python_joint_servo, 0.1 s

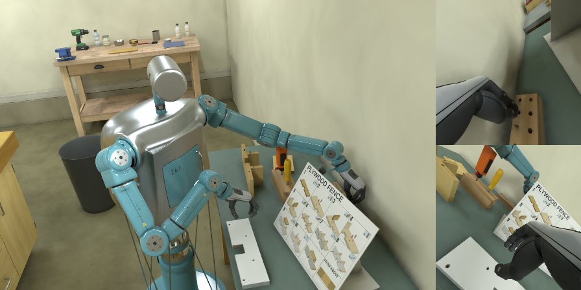R joints 35 9 -59 121 18 -87 23, 355 66 118, 3 4 -100, 66 75 5, 40, tips 15 19 124, 21 74 125, 4 75 126. L joints 56 35 -31 49 51 -54 -11, 652 415 72, 1 0 -100, -100 9 -1, 0, tips 15 -40 125, 24 -47 125, 6 -52 126. Torso joints 331. Base. Camera 1044 -877 1055, -56 68 -47, 79 60 -8
right.servo_j([0.612, 0.160, -1.033, 2.110, 0.323, -1.522, 0.404])
right.gripper.move(0.040)
right.move_thumb(0.015, 0.019, 0.124)
right.move_index(0.021, 0.074, 0.125)
right.move_middle(0.004, 0.075, 0.126)
left.servo_j([0.985, 0.607, -0.538, 0.847, 0.893, -0.935, -0.184])
left.gripper.move(0.000)
left.move_thumb(0.015, -0.040, 0.125)
left.move_index(0.024, -0.047, 0.125)
left.move_middle(0.006, -0.052, 0.126)
torso.move(0.331)
base.move(0.000, 0.000, 0.000)

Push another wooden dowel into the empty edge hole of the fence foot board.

right.gripper.move(0.041)
right.move_middle(0.004, 0.075, 0.125)
left.servo_j([0.990, 0.646, -0.529, 0.941, 0.897, -1.012, -0.146])
left.move_thumb(0.015, -0.044, 0.124)
left.move_index(0.023, -0.047, 0.125)
left.move_middle(0.006, -0.050, 0.125)
